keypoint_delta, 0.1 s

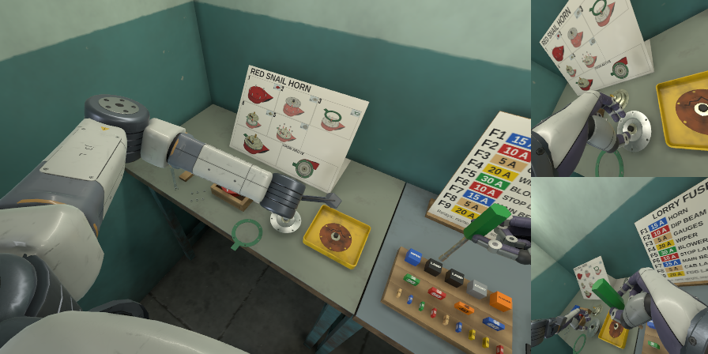R 374 384 219, -83 31 46, 48 0 88, 11, tips 15 29 124, 15 65 125, 7 45 63, -10 43 56, -22 42 51. L 59 571 394, 0 100 0, -11 0 -99, 27, tips 16 -26 124, 24 -68 125, 6 -68 125, -10 -40 66, -22 -39 60. Base. Head 24 48. Camera 645, 0 74 67, 100 0 0

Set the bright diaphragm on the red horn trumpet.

R500500500505500509494500490t501511497i502488496m500500500r500500500l500500500 L500505499t500500500m500499500r500500500l500500500 B500500500 E499500
